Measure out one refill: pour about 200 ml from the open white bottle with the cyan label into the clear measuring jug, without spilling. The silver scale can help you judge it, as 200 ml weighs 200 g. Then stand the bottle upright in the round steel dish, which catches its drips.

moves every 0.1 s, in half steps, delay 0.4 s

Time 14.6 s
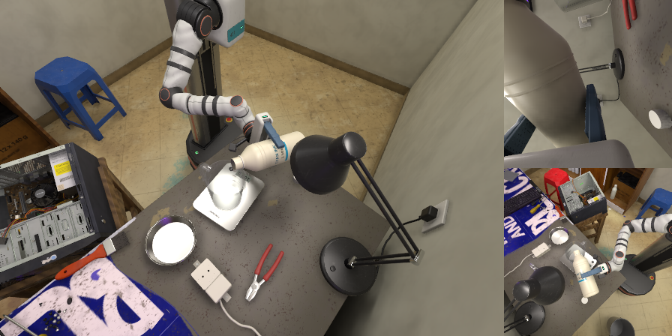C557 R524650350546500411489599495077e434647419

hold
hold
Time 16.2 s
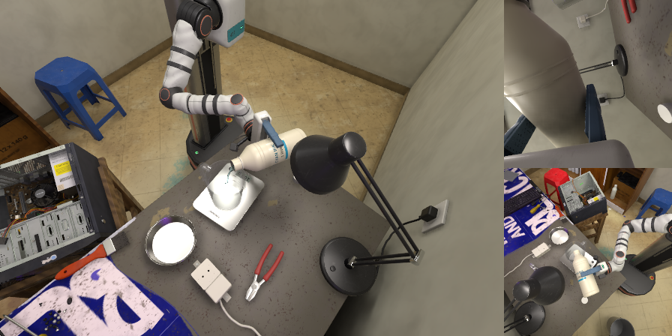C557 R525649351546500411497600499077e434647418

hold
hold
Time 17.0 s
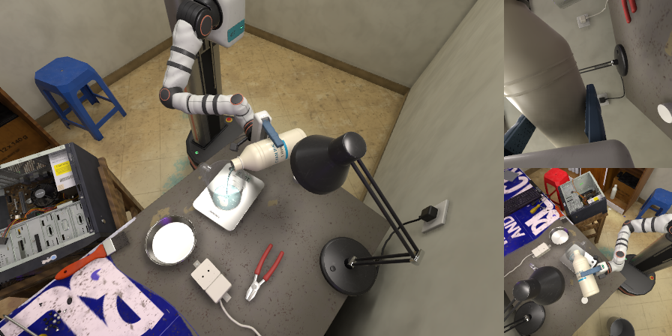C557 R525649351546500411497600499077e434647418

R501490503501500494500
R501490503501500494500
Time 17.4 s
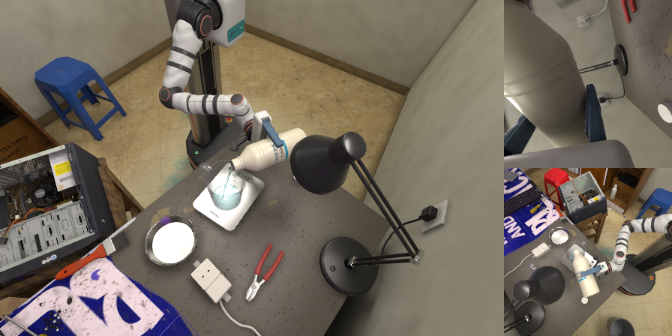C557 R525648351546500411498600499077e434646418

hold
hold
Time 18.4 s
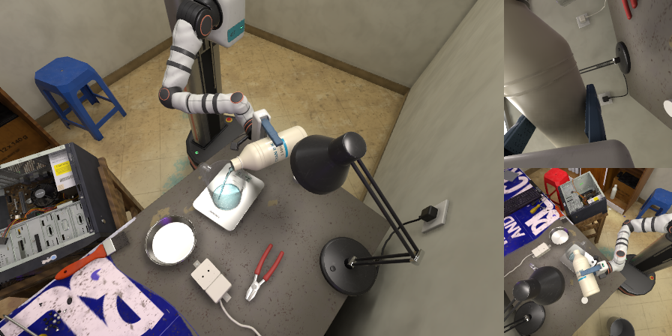C557 R525647351546500411502600501077e434646417

R501494503501500498500
R501492503502500497500
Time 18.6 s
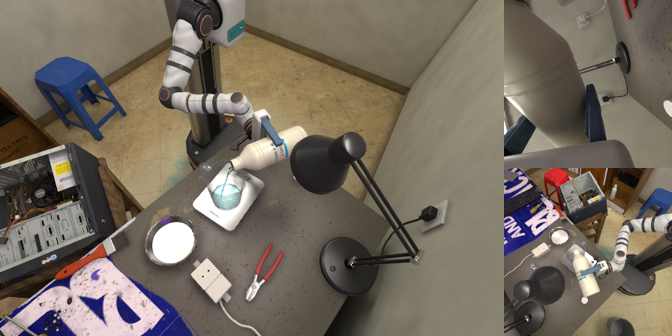C557 R525647351546500411502600501077e434646417

R501492503
hold
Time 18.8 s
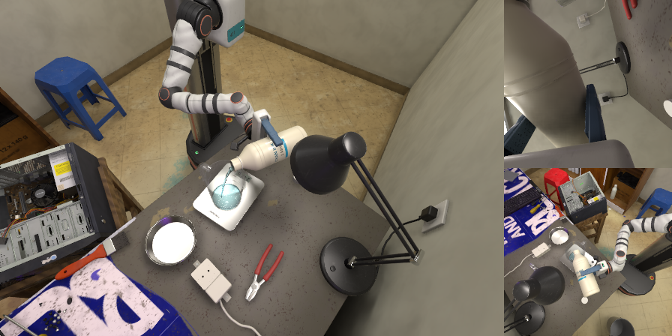C557 R525647351546500411502600501077e434646417

hold
hold
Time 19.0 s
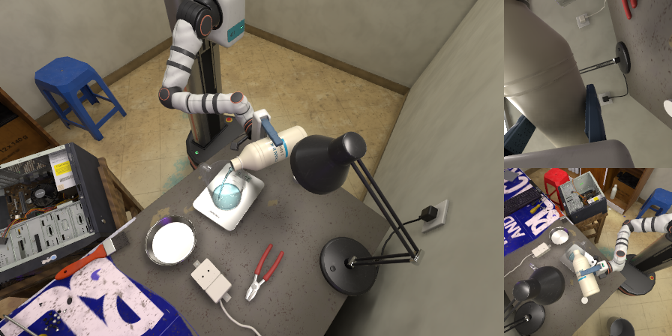C557 R525647351546500411502600501077e434646417

hold
hold
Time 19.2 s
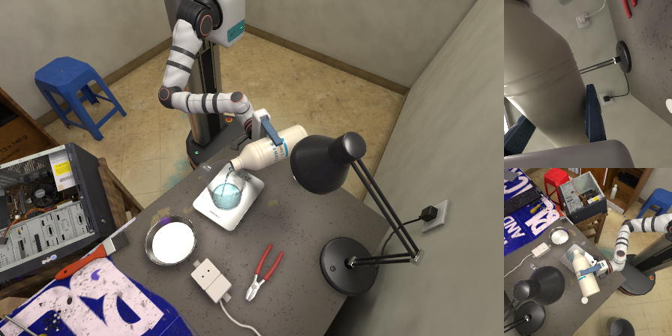C557 R525646351546500411503600502077e434645417

hold
hold
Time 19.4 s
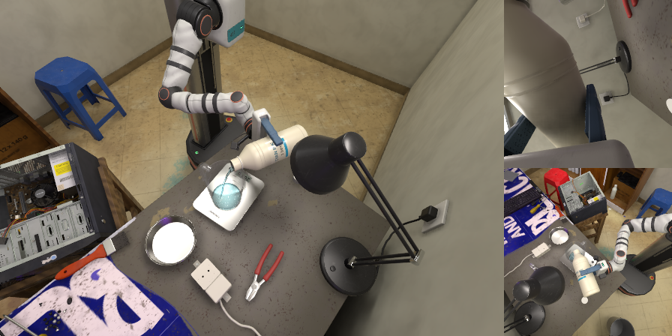C557 R525646351546500411503600502077e434645417

hold
hold
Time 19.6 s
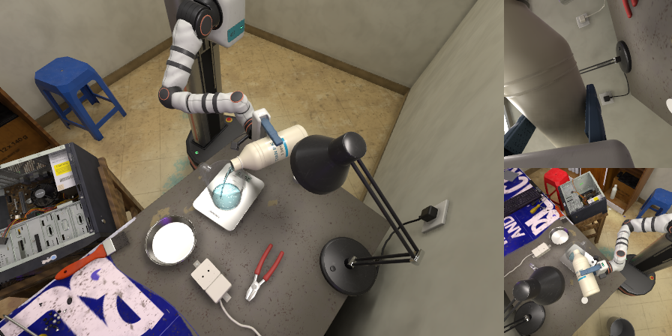C557 R525646351546500411503600502077e434645417

hold
hold
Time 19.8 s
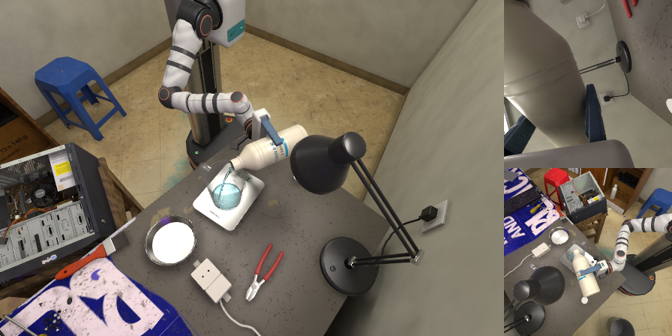C557 R525646351546500411503600502077e434645417

R501494503500500496500
R501492503501500494500
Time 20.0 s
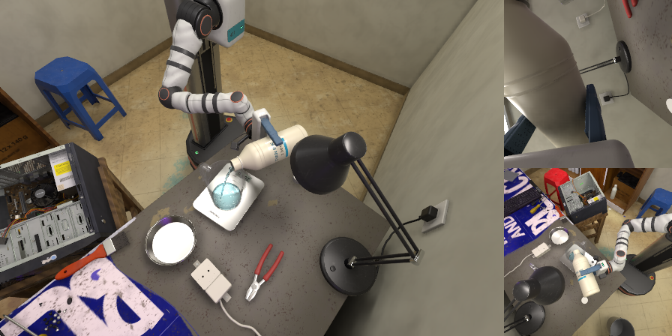C557 R525646351546500411503600502077e434645417

R501492503502500497500
hold
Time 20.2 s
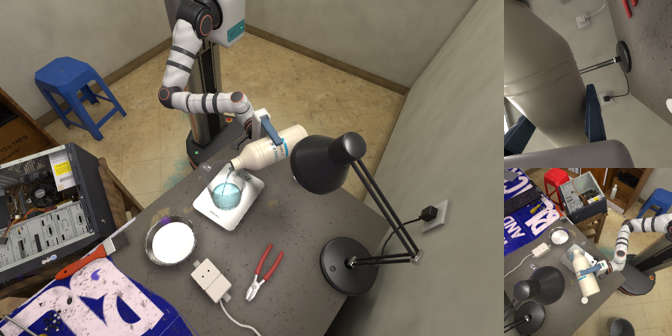C557 R525646351546500411503600502077e434645417

hold
hold
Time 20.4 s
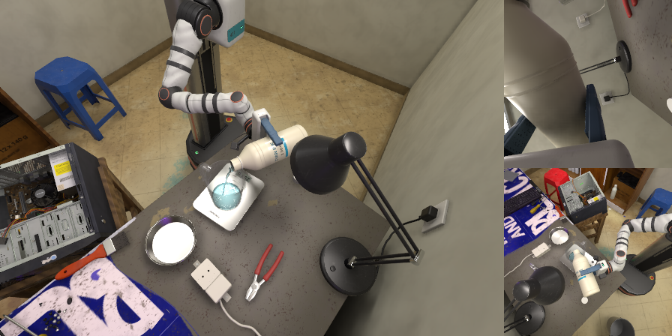C557 R525646351546500411505600502077e434645417

hold
hold
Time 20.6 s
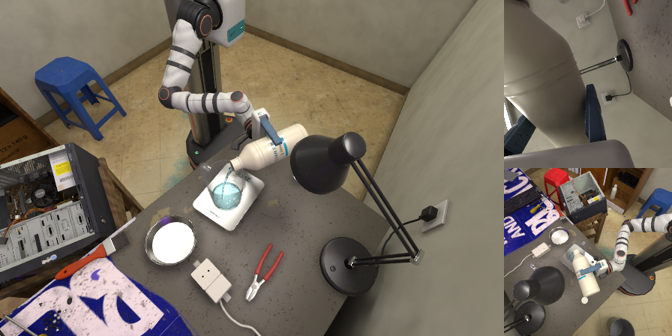C557 R525645351546500411506600503077e434645416

hold
hold
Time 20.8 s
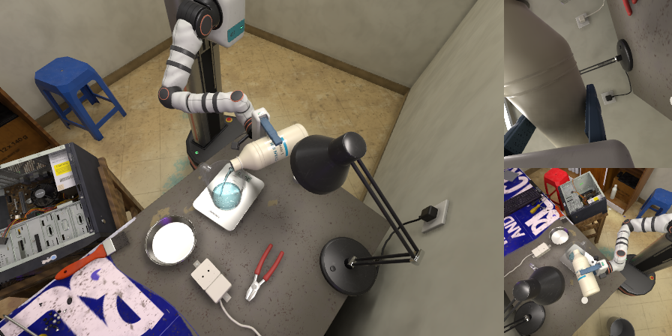C557 R525645351546500411506600504077e434645416

hold
hold
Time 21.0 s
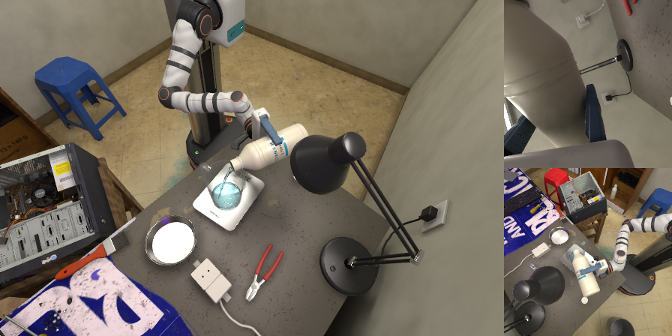C557 R525645351546500411506600503077e434645416

hold
hold
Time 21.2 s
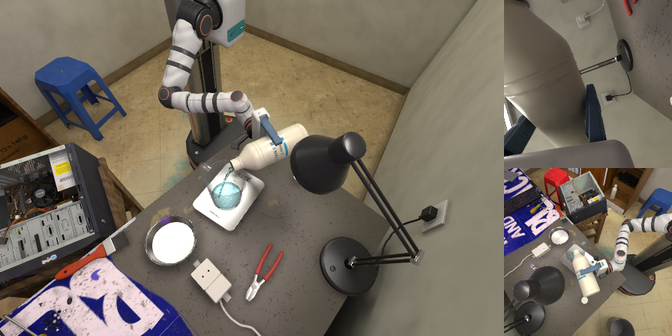C557 R525645351546500411506600503077e434645416

hold
hold
